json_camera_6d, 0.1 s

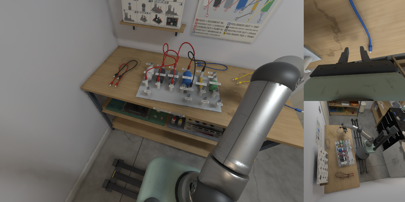R 611 43 674, -12 77 63, 89 37 -28, 35. Base. Camera 1423, 0 -59 -80
{"arm": {"position": [0.611, 0.043, 0.674], "rotation": [0.448, -0.524, 0.724, 0.886, 0.369, -0.281], "gripper": 0.035}, "base": [0.000, 0.000, 0.000]}

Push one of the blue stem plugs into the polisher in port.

{"arm": {"position": [0.601, 0.053, 0.660], "rotation": [0.269, -0.428, 0.863, 0.955, 0.235, -0.181], "gripper": 0.035}, "base": [0.000, 0.000, 0.000]}
